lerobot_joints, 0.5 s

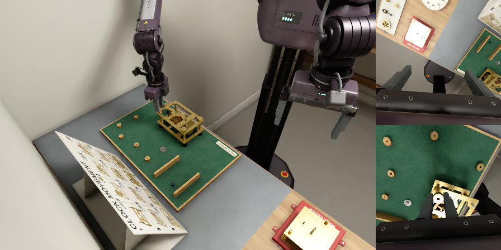R joints 95 90 -124 109 -63 -9 -162, 331 -442 130, 0 0 -100, -100 1 0, 20. L joints 125 11 -120 79 -76 38 154, 540 62 407, 0 0 -100, 0 -100 0, 110. Torso joints 905. Base. Camera 999 -26 811, -64 -28 -71, -38 92 -2
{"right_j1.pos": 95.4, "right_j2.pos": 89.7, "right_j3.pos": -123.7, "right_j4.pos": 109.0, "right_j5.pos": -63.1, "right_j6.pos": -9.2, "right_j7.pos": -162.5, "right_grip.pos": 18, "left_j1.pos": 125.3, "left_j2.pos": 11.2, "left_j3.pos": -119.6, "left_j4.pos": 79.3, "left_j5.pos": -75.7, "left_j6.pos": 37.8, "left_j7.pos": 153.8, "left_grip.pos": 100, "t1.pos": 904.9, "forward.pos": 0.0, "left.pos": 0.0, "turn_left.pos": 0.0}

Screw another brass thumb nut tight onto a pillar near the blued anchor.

{"right_j1.pos": 93.6, "right_j2.pos": 88.5, "right_j3.pos": -124.7, "right_j4.pos": 108.0, "right_j5.pos": -59.9, "right_j6.pos": -9.5, "right_j7.pos": -162.7, "right_grip.pos": 0, "left_j1.pos": 125.3, "left_j2.pos": 11.2, "left_j3.pos": -119.6, "left_j4.pos": 79.3, "left_j5.pos": -75.7, "left_j6.pos": 37.8, "left_j7.pos": 153.8, "left_grip.pos": 100, "t1.pos": 904.9, "forward.pos": 0.0, "left.pos": 0.0, "turn_left.pos": 0.0}
